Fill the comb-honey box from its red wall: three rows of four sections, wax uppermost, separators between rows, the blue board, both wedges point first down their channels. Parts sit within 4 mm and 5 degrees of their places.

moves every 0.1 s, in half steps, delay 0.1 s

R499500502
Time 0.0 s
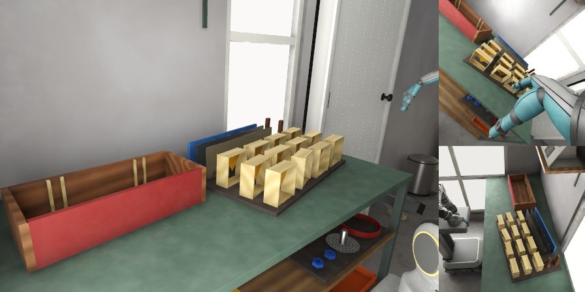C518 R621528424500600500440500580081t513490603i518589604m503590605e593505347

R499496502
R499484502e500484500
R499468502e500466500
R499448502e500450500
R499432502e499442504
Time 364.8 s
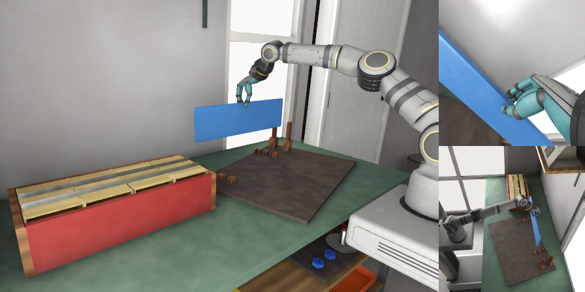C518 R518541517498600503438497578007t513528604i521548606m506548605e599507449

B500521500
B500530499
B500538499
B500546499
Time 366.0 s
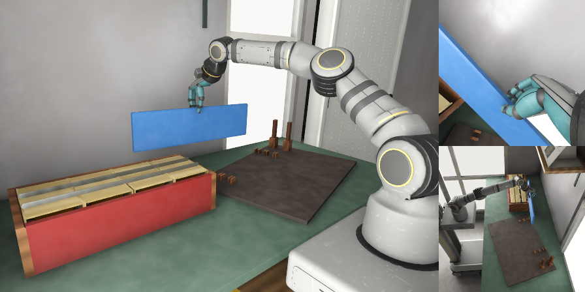C518 R474542483498600503438497579007t514528604i520548605m506547605e555507414

B501574499
B500572499
B500569499
B500565499
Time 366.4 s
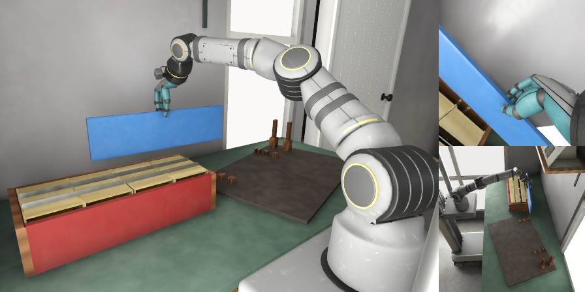C518 R451542464498600503439497579007t514528604i520548605m506547605e531507396

B500560499
B500553499
B500546499
B501538499
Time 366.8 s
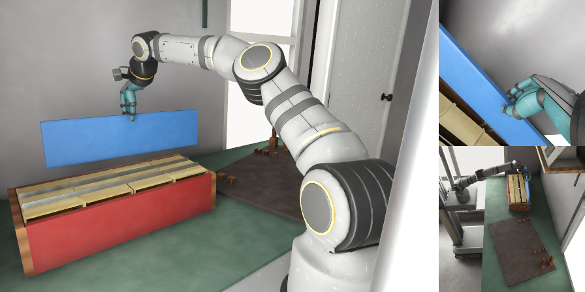C518 R431542449498600503439497579007t514528604i520548605m506547605e512507380

B500530499
B500522500
B500513500
hold
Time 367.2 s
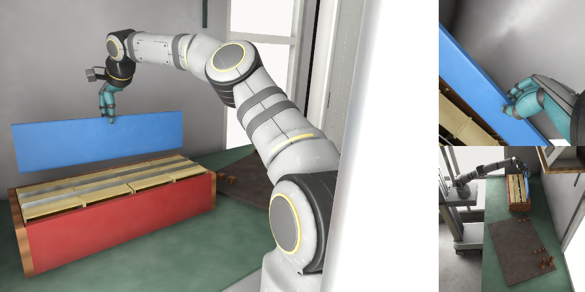C518 R421542441498600503439497579007t514528604i520548605m506547605e501507372

hold
Rt500515495i499494498
hold
hold
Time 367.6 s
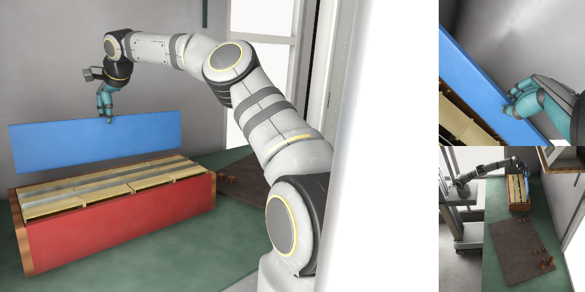C518 R421541441498600503439497579007t514528604i520548605m506547605e500507372

hold
hold
R500498500500498500500
R498500499
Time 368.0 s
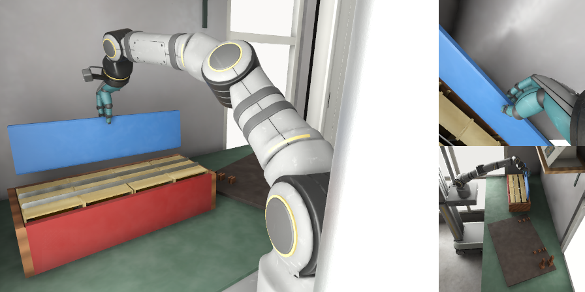C518 R420541441498600503439497579007t513528604i520548605m506547605e500507372

R497502498502494501500
R496504495503494502500
R496502495502492504500
R496502495
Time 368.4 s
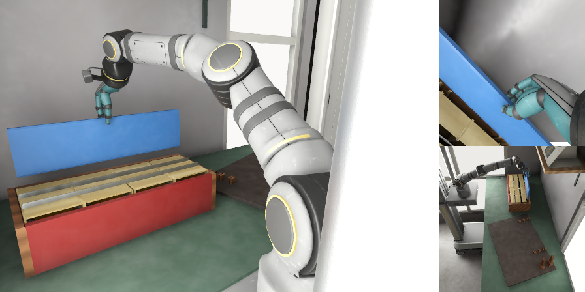C518 R420542440498600504437496578007t513528604i520548605m506547605e501507372

R497502498
R497504498500498500500
R500506500m499491495
R501506498
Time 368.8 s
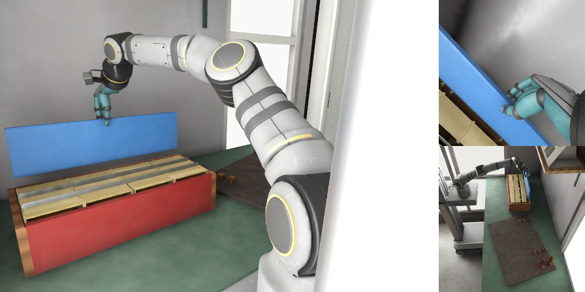C518 R419543440497600504436495576007t513528604i520548605m506547605e501507372

hold
hold
hold
hold
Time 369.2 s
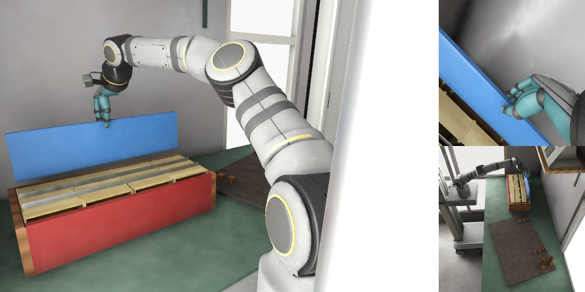C518 R419544440497600504435495576007t513528604i520548605m506547605e502507372

R500500500
R500504500
R499508497
R499512497
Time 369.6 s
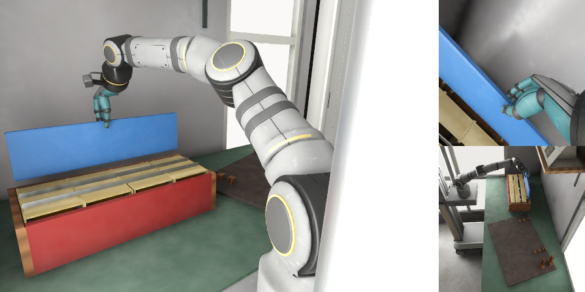C518 R419544440497600504435495576007t513528604i520548605m506547605e502507372

R501512498
R501514498
R502514501
R502514501
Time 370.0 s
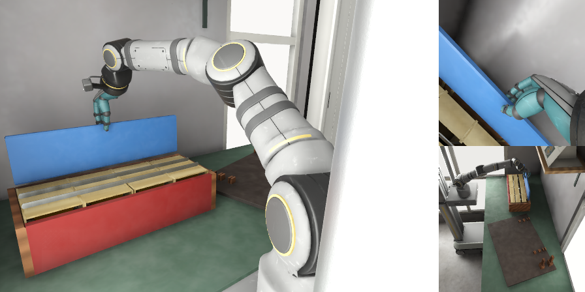C518 R419546439497600504435495576007t513528604i520548605m506547605e502507372

R502512501
R502510497
R506506494
R507502493
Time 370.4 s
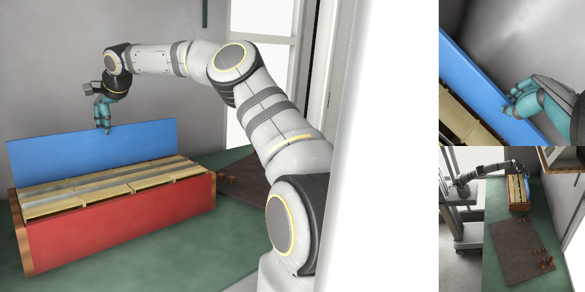C518 R419549440497600504435495576007t513528605i520548605m506547605e502507373

R508500491
R507498493499500502500
R506500494498500503500
R506502499
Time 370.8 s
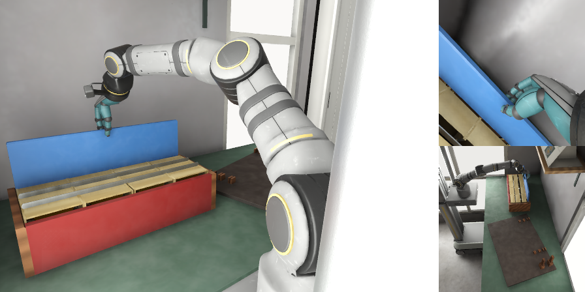C518 R420550438497600504435495576007t513528605i520548605m506547605e504506372

R506504502497500505500
R505506503497500505500
R506506506496498507500
R506506506
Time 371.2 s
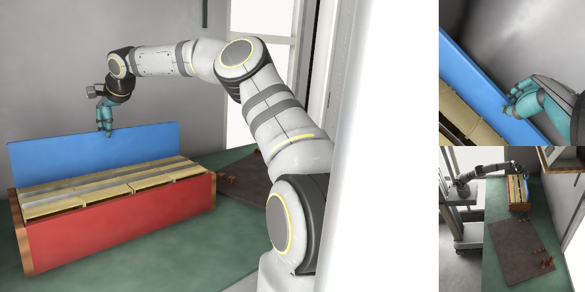C518 R420550438495600502436495576007t513528605i520548605m506547605e505505373

R504504505
R506502506
R506500506
R508502506
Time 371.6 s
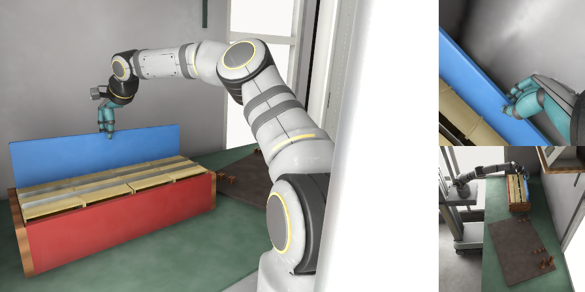C518 R421552439493600501435495576007t513528605i520548605m506547605e506506374

R507506504
R506510502
R504512501
R504514501500502500500
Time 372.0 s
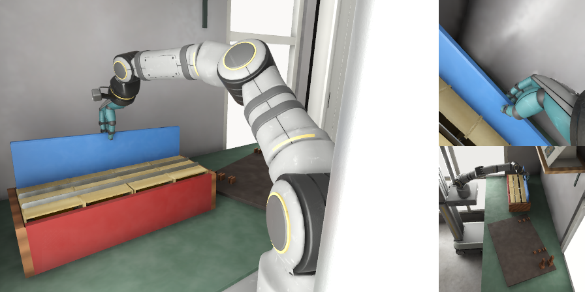C518 R421552440492600501435494576007t514528605i520548605m506547605e507506374

R504514501
R503512499
hold
hold
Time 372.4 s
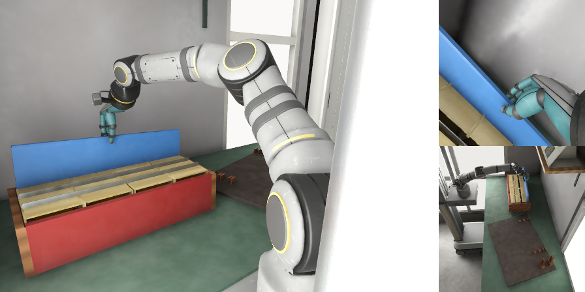C518 R421555439492600501436495576007t514528605i520548605m506547605e507506374

hold
hold
hold
R501510498501500498500
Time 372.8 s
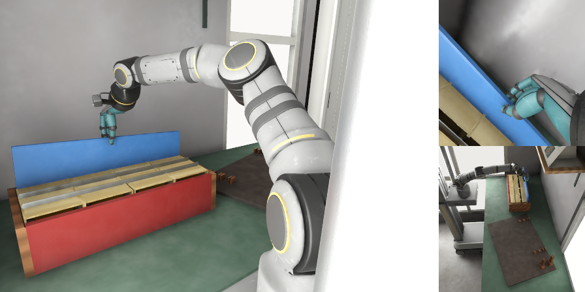C518 R422555439492600501436495576007t514528605i520548605m506547605e507506374

R498524496502500497500
R494536494503500495500
R494542494504500493500
R494544494
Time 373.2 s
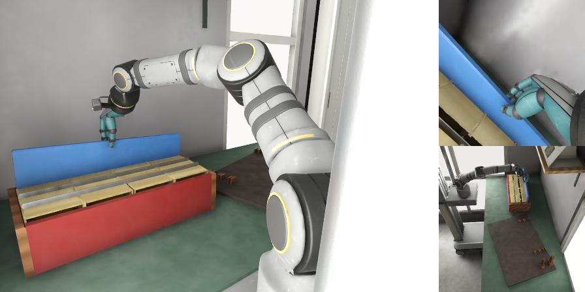C518 R421558439494600502436495576007t514528605i520548605m506547605e507507374

R498544496
R499542497
R501540498499500497500e496516509
R501538498496500495500
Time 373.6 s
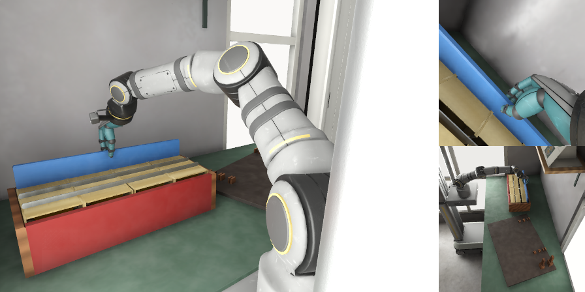C518 R421565439496600503436495576007t514528605i520548605m506547605e505507374

R500534500493500493500
R499528502491500492500
R500526500491500492500
R502518501493500493500
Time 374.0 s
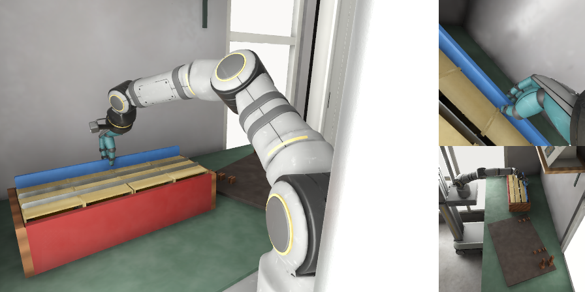C518 R420571438499600500435499576007t514528605i520548605m506547605e504511376

hold
hold
Rt499515495i499495498
hold
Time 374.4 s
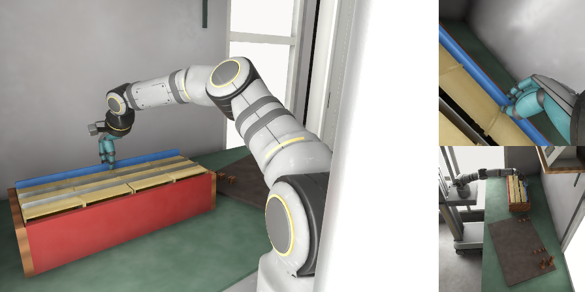C518 R420573438502600498435503576007t514528605i520548605m506547605e502513376

hold
Rt499511497i499496499m499494497
Rt500504499i500499500m499498499
Rt500499500i500501500m500501500
R502494501t500499500i500501500m500501500
R500492500t500498500i500502500m501502500
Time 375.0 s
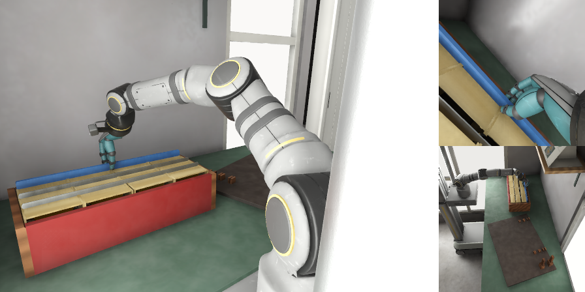C518 R421573438502600497435503576009t513527605i520549606m506548605e502513376

R500490500t500498500i500502500m500502500
R501480498t500495500i500506500m500507500
R501470498t500492500i500510500m500511500
R502454501t500494500
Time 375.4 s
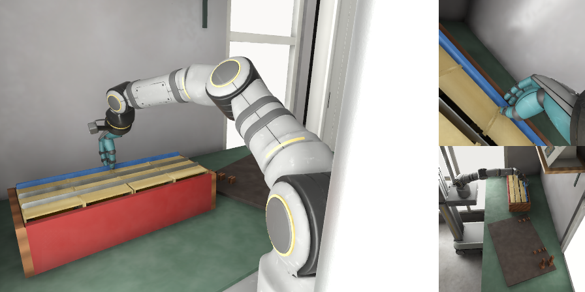C518 R421572438502600497435503576015t513524605i520552605m506551605e502513376

R499446502500498500500m499506500
R493448507502492501500
R488462511504486505500
R480476523507476507500
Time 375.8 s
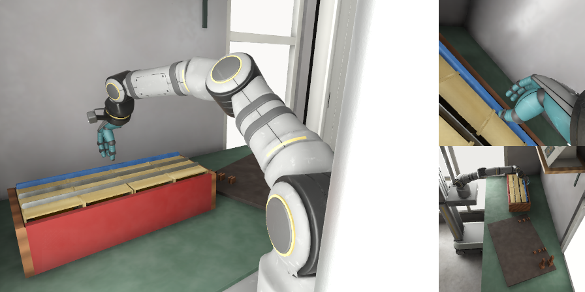C518 R420565438502600497435503576030t513518605i520560606m505561605e502512375

R473488530509470508500
R471494531509468508500
R474498528507472507500
R482500519506480506500
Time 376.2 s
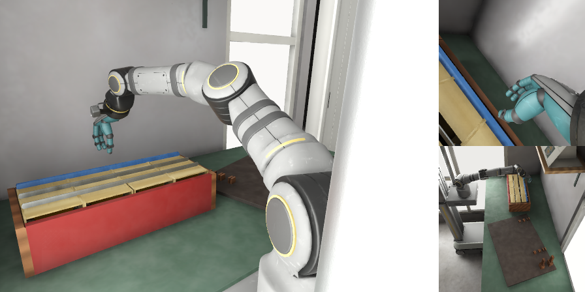C518 R417562442499600501425498566030t513518605i520560606m505561605e500516377

hold
hold
hold
hold
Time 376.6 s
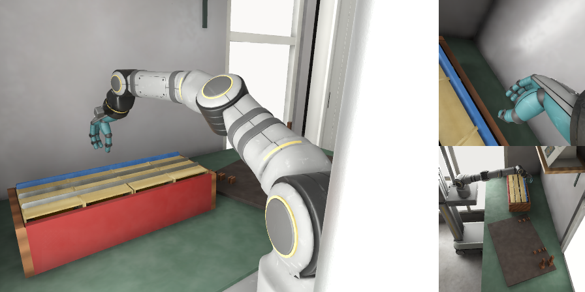C518 R414562444496600503420495560030t513518605i520560606m505561605e498520378

hold
B500499500
B500495500
B500489500
B500482500
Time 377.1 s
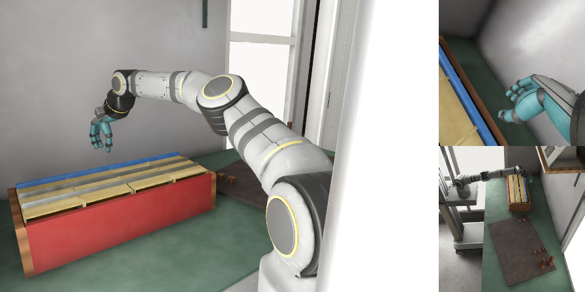C518 R415562445496600503420495559030t513518605i520560606m505561605e498520378

B500476500
B500470500
B500464500
B500459500
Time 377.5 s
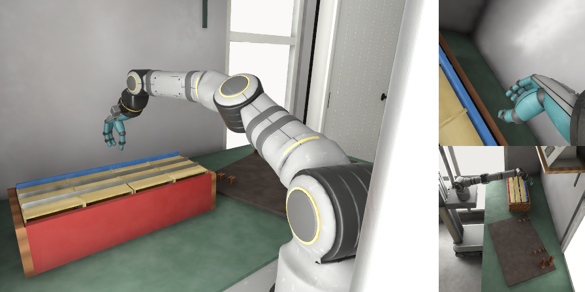C518 R423562451496600503420495559030t513518605i520560606m505561605e505520384

B500454500
B500449500
B500444500
B500439500
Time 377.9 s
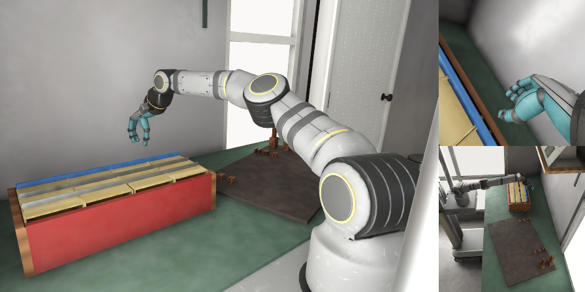C518 R441562465496600503420495559030t513518605i520560606m505561605e524520398

B500435500
B500432500
B501430500
B501427501
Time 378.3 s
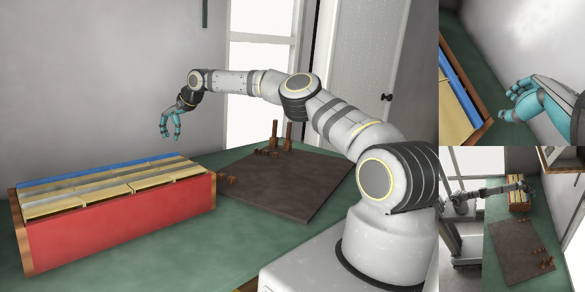C518 R459562480496600503420495559030t513518605i520560606m505561605e540520411

B500425501
B500423500
B500422500
B500421500
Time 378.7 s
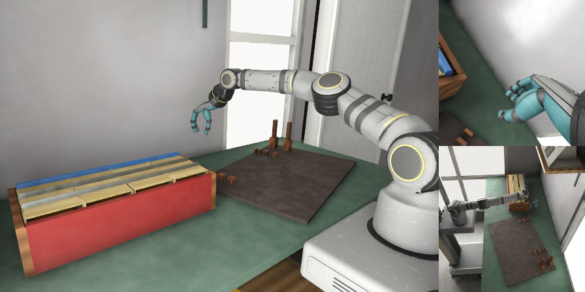C518 R484562499496600503420495559030t513518605i520560606m505561605e564520429

B500421500
B500421500
B500422500
B500423500
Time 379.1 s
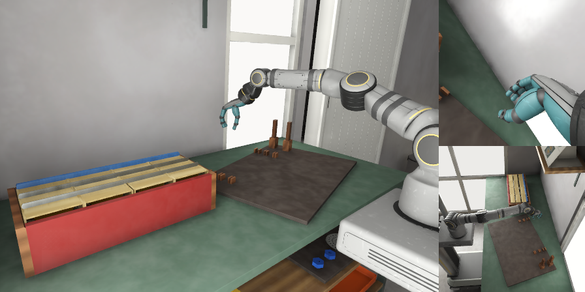C518 R509562518496600503420495559030t513518605i520560606m505561605e589520449

B500425500
B500428500
B500431500
B500434500
